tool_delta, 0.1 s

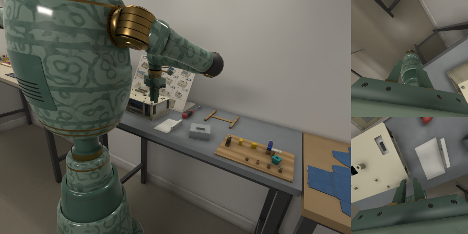R -81 355 963, 0 100 1, 73 0 -68, 19. L -548 309 1150, 0 100 0, 99 0 12, 38. Base. Camera 1332, 3 42 91, 100 -7 0

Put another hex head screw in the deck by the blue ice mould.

R506556491500499498500 L499500500 B500500500
